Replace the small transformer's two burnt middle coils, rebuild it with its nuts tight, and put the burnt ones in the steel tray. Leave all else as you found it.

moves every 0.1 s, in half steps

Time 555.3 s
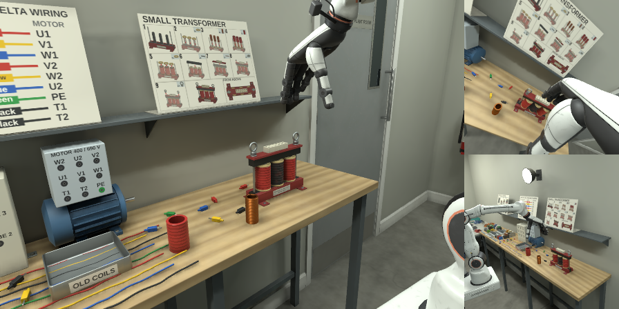C516 R550523452500600500451499587136t521485675i530648677m506649678r482650673l460647646e592468325

hold
Rt510505502i500505498m500501500
Rt552537501i502521490m500513498r500506498l500501499
Rt582581481i505540476m500532493r498517494l496506496
Rt571616452i507548465m500549483r495541479l491514490
Rt514622433i506535473m501551472r494541477l485526478
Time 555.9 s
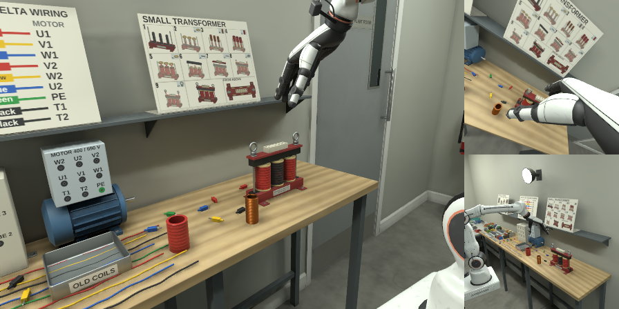C516 R550523452500600500451499587101t606560658i534682659m505682671r480670665l457650644e592468325

Rt474587448i503517484m501534475r495534475l487524479
Rt473541475i501507493m501513488r498513489l492514486
Rt486511495i501502497m500499501
R501500498t495494510i502490510m500462525r501481515l499499500
Rt488483519i503475520m500383522r504419529l503464520
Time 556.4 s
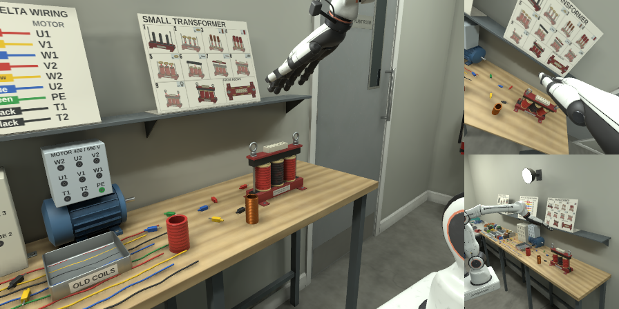C516 R550523452500600500451500587038t582643611i538698644m506705657r476698647l445669628e592468325

Rt477475522i504469523m501351464r509363490l516405509
Rt468475515i502468519m501392421r509378430l523388461
Rt475487506i500479511m501460424r507437414l516427430
R502498501t488496499l510478447
Rt498496502m500500489l504500482
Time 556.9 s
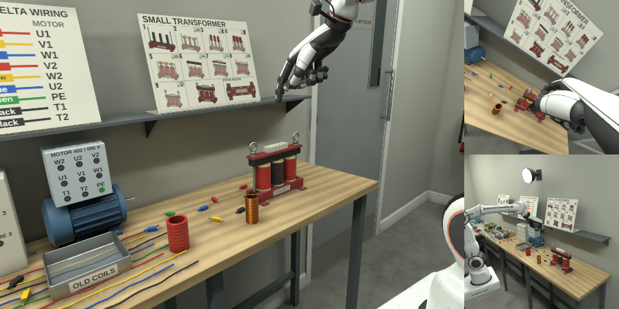C516 R550523452500600500451499587000t547615633i541657672m508557595r486552587l468552584e592468325

Rt501495502r500501496l501501493
R494510511500498500500t500495502l501501497
R481526529500496500500t500498500l500500497
R470546549500492500500t499500500l500501498
R462558563500490500500t499500500l500501498
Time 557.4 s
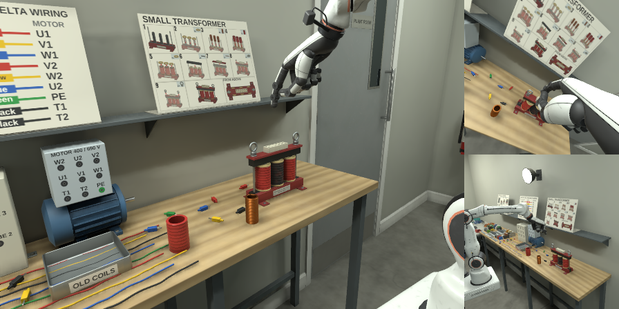C516 R547528458500600500448500585000t547611634i541656672m507557591r486553584l469552578e591467332

R458562570500490500500
R459562568501490503500
R460562564501490503500
R466558558502492501500
R474552542
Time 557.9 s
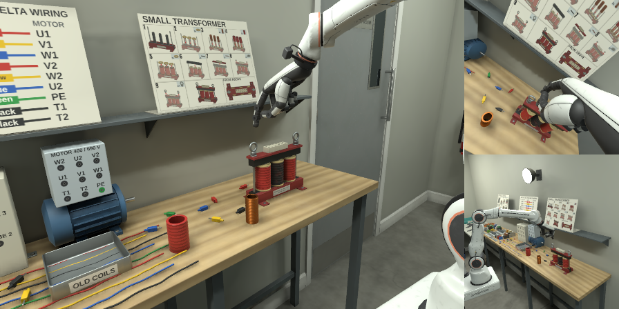C516 R535545476501600498440502580000t546611634i541656672m507557591r486553584l469553577e585470355

R489542519503498503500
R498526506
R500510500
R501500498
hold
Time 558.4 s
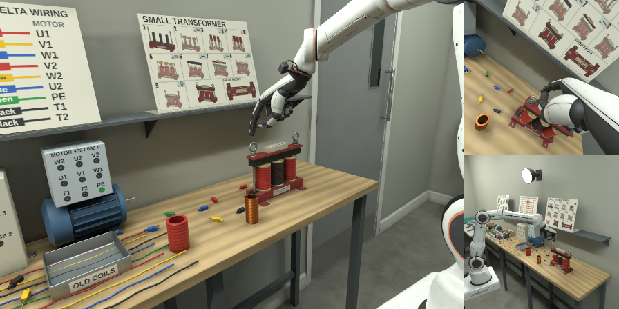C516 R533552479500600499439500579000t546611634i541656672m507557591r486553584l469553577e584471358

hold
hold
hold
R503496497
hold
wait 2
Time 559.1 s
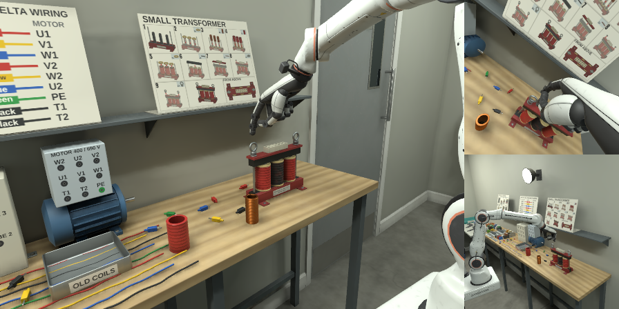C516 R534551479500600499439500579000t546611634i541656672m507557591r486553584l469553577e584471358

R491518495
R484538490
R486550491501498498500
R493544491
R496526482
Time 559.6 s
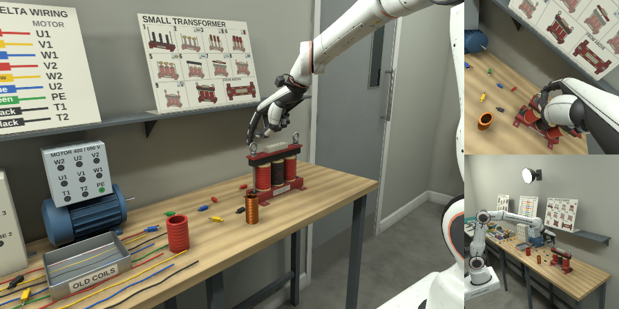C516 R531561478500600499439501579000t546611634i541656672m507557591r486553584l469553577e583471359

R498506470
R502496471
R507498475i501496502
R520500473i500494502
R531498473i500493503
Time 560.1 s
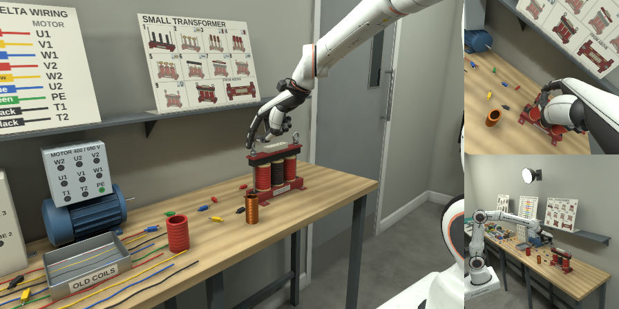C516 R532562471500600500439500579000t546611634i543661670m507557591r486553584l469553577e585469353

R539498493i498492503
R539498521i498494502
R526500541i497498501
R506500547i497500500
R478498537500502500500i498504499
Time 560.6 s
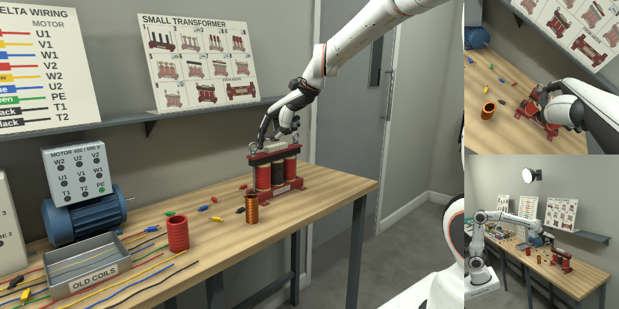C516 R539562476500600500438500579000t546611634i540649675m507557591r486553584l469553577e585470357

R460498522
R457498495i500506498
R463496474i502506498
R480496457i503507497
R499498449i504503499
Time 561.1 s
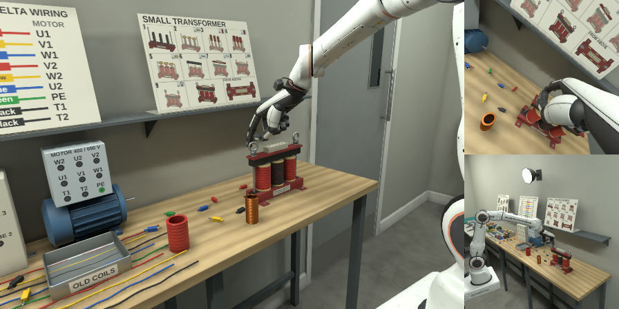C516 R530562475500600500440500580000t546611634i538660671m507557591r486553584l469553577e583470356

R523498459i504499501
R542498477
R545498505i500495502
R539498527i498493502
R519500541i497494502
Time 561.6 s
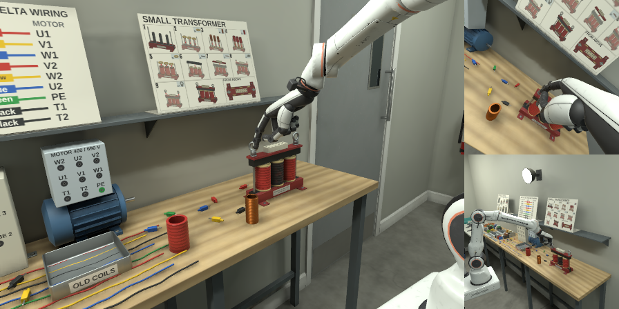C516 R538562472500600500438500579000t546611634i545656672m507557591r486553584l469553577e586469353

R500498547
R477498534i496501500
R460498516i498504499
R459496490i498506498
R467496469i501507498
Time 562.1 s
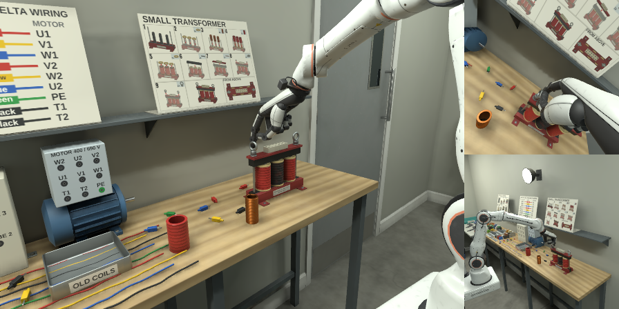C516 R532562478500600499439501579000t546611634i537653674m507557591r486553584l469553577e583471359

R483496453i503505498
R506498449i503501499
R529498461i504498500
R545498482i502495502
R545500510
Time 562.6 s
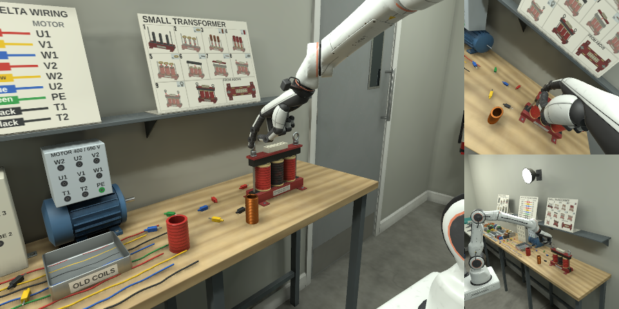C516 R534561469500600501439499579000t546611634i544661670m507557591r486553584l469553577e586469351

R536500530i498495502
R514500543i496496501
R495498545i496498501
R476498532i496501500
R459498509i498505499
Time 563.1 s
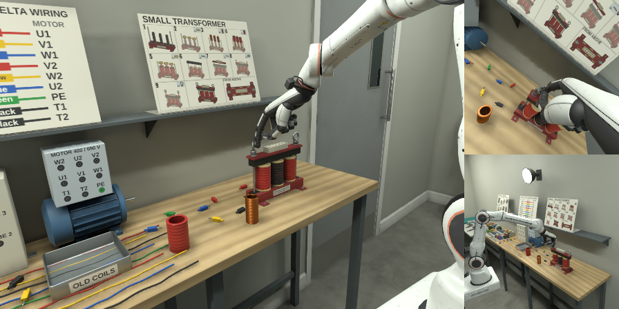C516 R536561479500600499438501579000t546611634i540649674m507557591r486553584l469553577e584471359

R457496483i499506498
R469496463i501506498
R490496452i503504499
R512498449i503500500
R533498467i503496502
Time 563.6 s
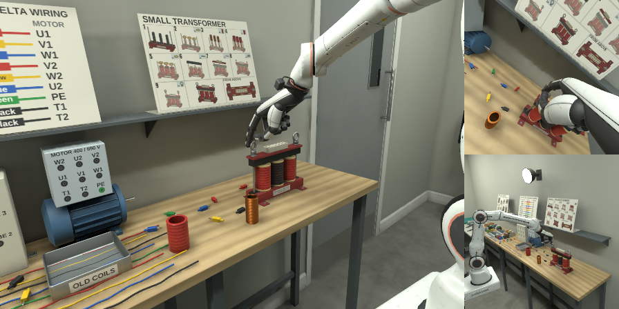C516 R531561471500600500439500579000t546611634i540662670m507557591r486553584l469553577e584469353

R546500489i501495502
R543500516i499494502
R533500533
R510500544i497498501
R489498543i496500500
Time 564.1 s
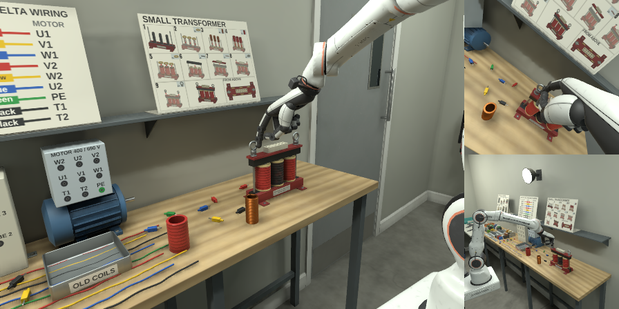C516 R538561476500600500438500579000t546611634i542652674m507557591r486553584l469553577e585470356

R468498525i497503499
R457498502i498505498
R461498478i501506498
R474498459i503506498
R497496450i503504499
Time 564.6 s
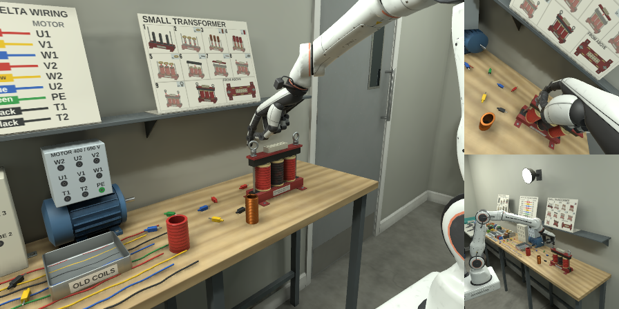C516 R530561476500600500440500580000t546611634i538659671m507557591r486553584l469553577e583470357

R518498451i504499501
R537498473i502497501
R545498499i501497501
R537500522
R522500533
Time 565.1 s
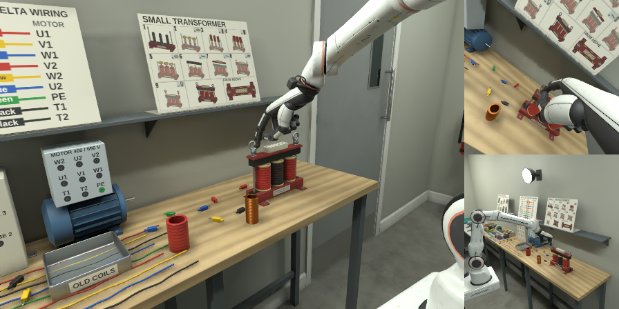C516 R538560472500600500439499579000t546611634i541656672m507557591r486553584l469553577e586469352

R509500522
hold
hold
hold
R503474499
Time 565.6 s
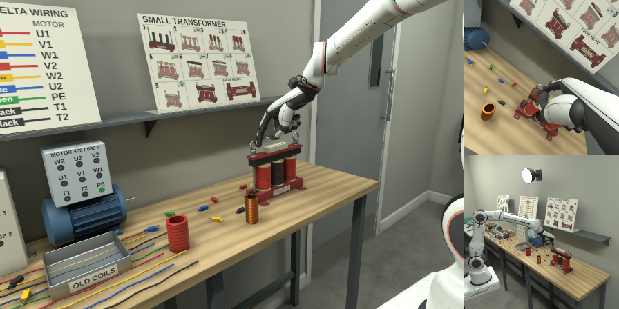C516 R539561475500600500439500579000t546611634i541656672m507557591r486553584l469553577e585470355

R506450502
R521444518
R541456538
R562476558
R573490569
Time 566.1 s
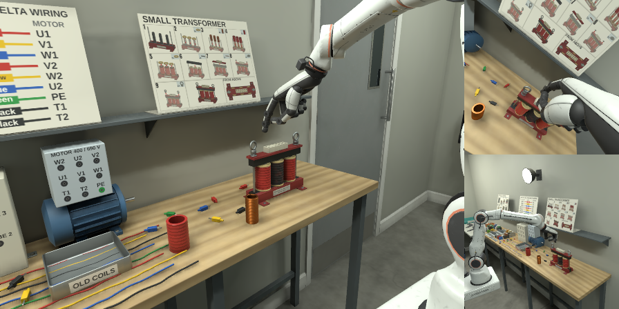C516 R547549483500600500439500579000t546611634i541656672m507557591r486553584l469553577e586471359

R577498575
R575498574
R574496571
R575496569
R570498566
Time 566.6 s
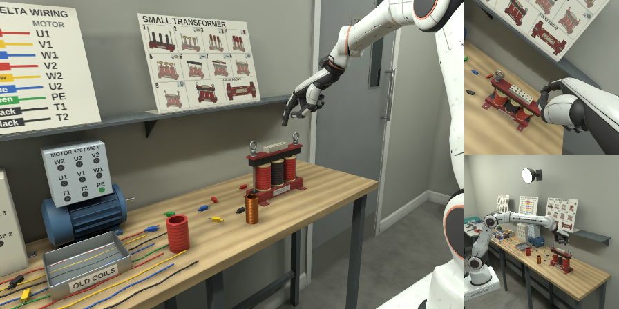C516 R567549503500600499439500579000t546611634i541656672m507557591r486553584l469553577e591479378

R562504558
R540516536
R520524516
R506516502
hold
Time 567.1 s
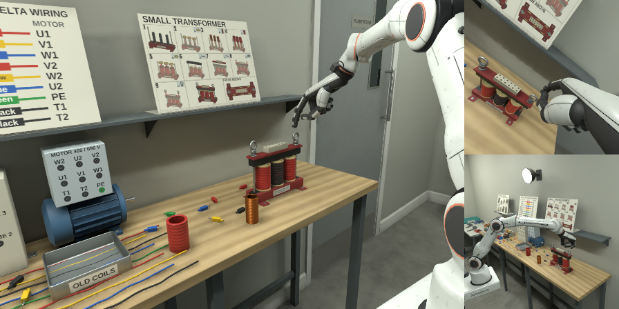C516 R577553513500600499439500579000t546611634i541656672m507557591r486553584l469553577e594485387

hold
hold
hold
hold
R497498497
hold
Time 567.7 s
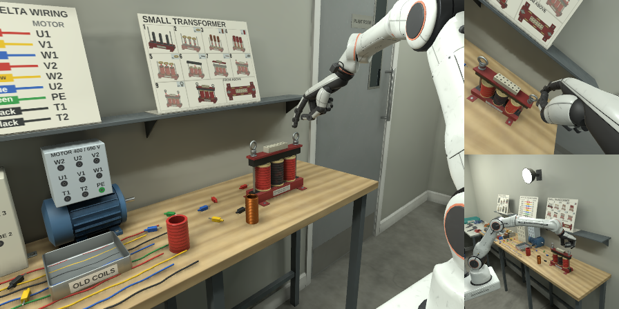C516 R577553513500600500439500579000t546611634i541656672m507557591r486553584l469553577e594484387

hold
hold
R491514490
R482532485
R485540488
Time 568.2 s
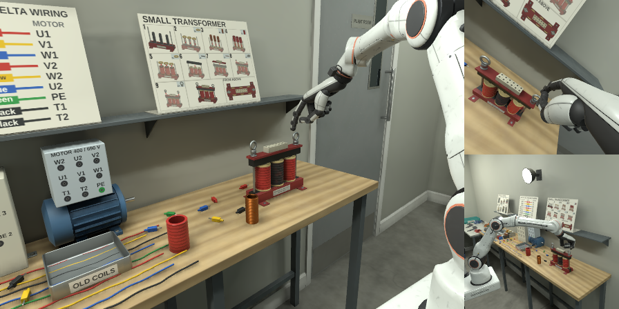C516 R574557511500600500439500579000t546611634i541656672m507557591r486553584l469553577e593484386

R493534491
R495520479
R496504469
R500496470
R507498475i500496501
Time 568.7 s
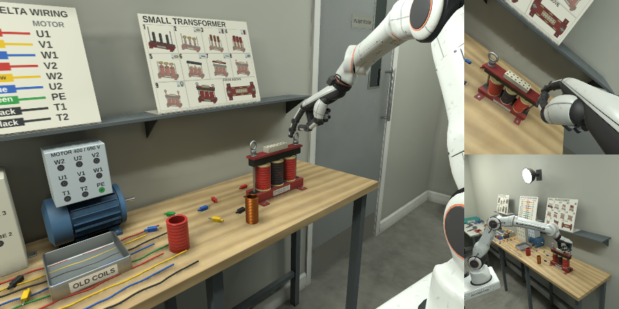C516 R573562506500600500439500579000t546611634i541660671m507557591r486553584l469553577e592481381

R520500473i499495502
R531498473i499494502
R539498493i498494503
R537498520i498495502
R524500540i497498501
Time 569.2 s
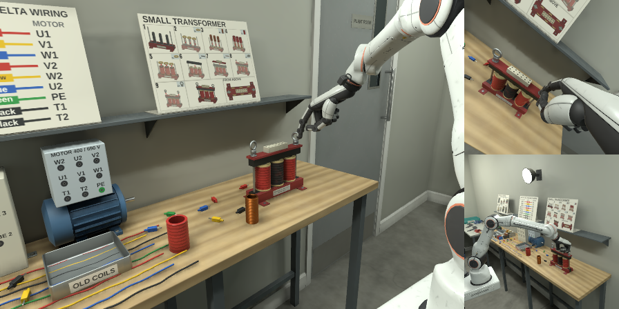C516 R580561504500600501438499579000t546611634i543653674m507557591r486553584l469553577e595480380

R506500547
R481500536i498503499
R461498520500502500500
R455496495i500505498
R461496473i502506498
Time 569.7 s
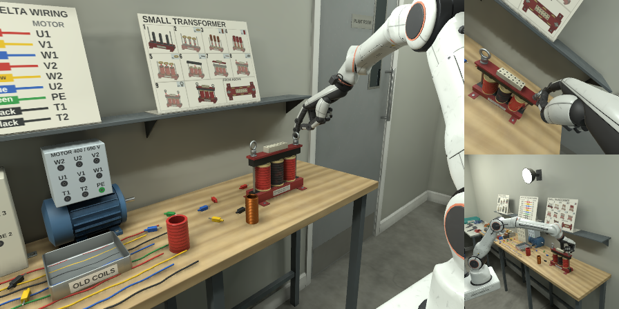C516 R575562511500600499439500579000t546611634i537651674m507557591r486553584l469553577e593484386

R478496456i503507497
R495496449i504503499
R523498459i504498501
R542498479
R545498504i500494502
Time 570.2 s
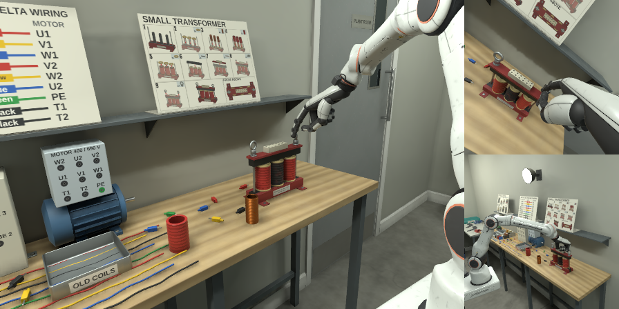C516 R576561502500600500439499579000t546611634i544661670m507557591r486553584l469553577e593479378

R540500525i498494502
R520500539i497495502
R501498545i496498501
R479496535
R460498516i497503499
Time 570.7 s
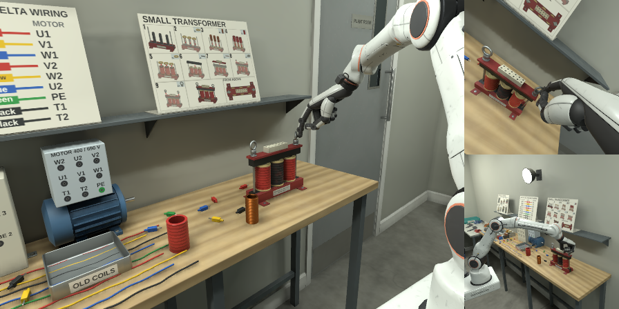C516 R579561511500600499438501579000t546611634i541649674m507557591r486553584l469553577e595484387

R455496490i498506498
R463496467i501507498
R483496453i503506498
R503496450
R528498463i503497501
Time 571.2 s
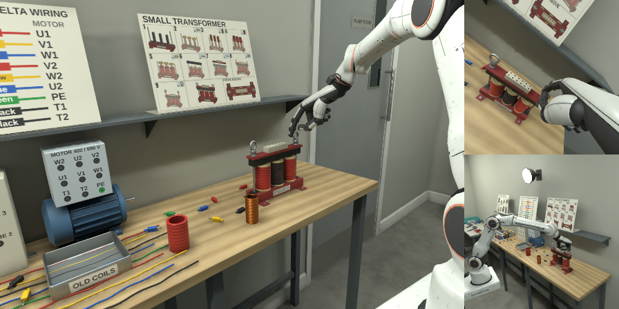C516 R573561504500600500440500580000t546611634i540662670m507557591r486553584l469553577e592479379

R544498484i502495502
R545500510i500494503
R536500530i498494503
R515500541i497496502
R495498543i496499500
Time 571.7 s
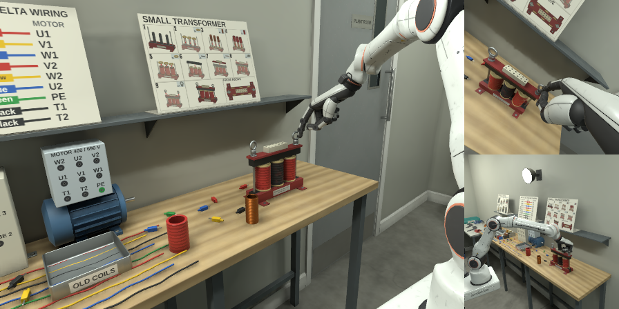C516 R581561508499600500438500578000t546611634i543652674m507557591r486553584l469553577e595482384

R473498528i496500499
R455496507
R457496483i499505498
R467496463i502509497
R486496450i503507498
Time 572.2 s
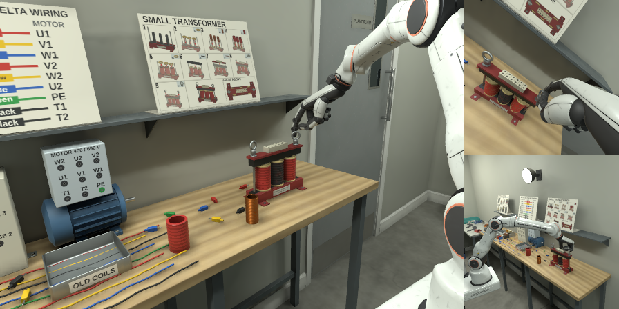C516 R573561509500600500440500580000t546611634i535657671m507557591r486553584l469553577e593482383

R506496449
R533498467i504497501
R546500489i503495502
R543500516i501494502
R530500534i498495502
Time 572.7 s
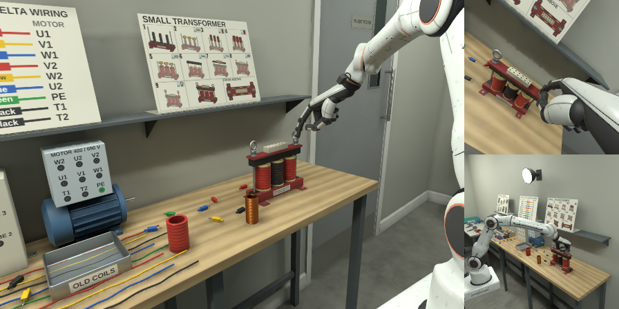C516 R579561504499600500438500579000t546611634i545657671m507557591r486553584l469553577e594480380

R508500543i497496502
R490498541
R472496526i496502500
R456496503i497505499
R457496478
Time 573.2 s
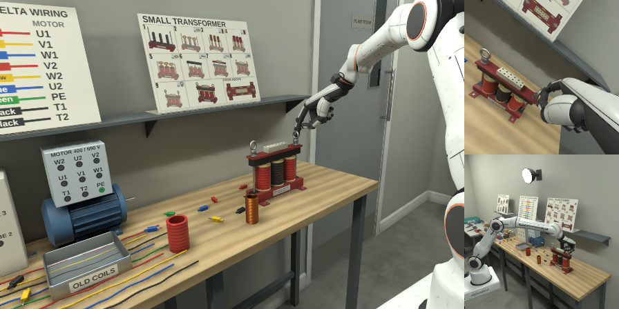C516 R576561512500600499439500579000t546611634i539649675m507557591r486553584l469553577e594484387

R470496459i500506498
R491496448i503504498
R514498450i503500500
R537498473i503499500
R545498499i502498500
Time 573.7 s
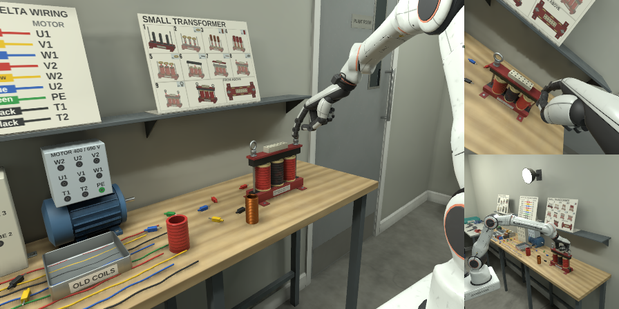C516 R576560502500600501439499579000t546611634i540659672m507557591r486553584l469553577e593478378

R535500521i501497501
R520500533
R509498522
R504498506
hold
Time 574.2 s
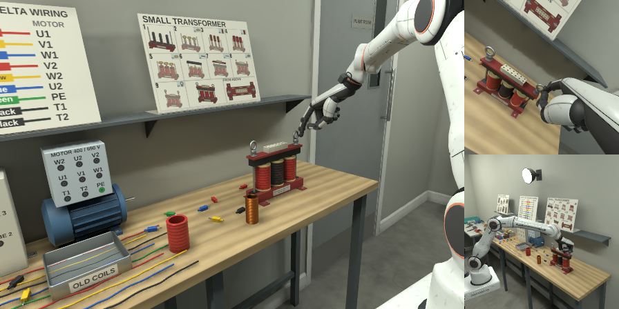C516 R581561508499600499439500579000t546611634i541656673m507557591r486553584l469553577e595482383

hold
R499480497
R498462499
R499450497
R499454496
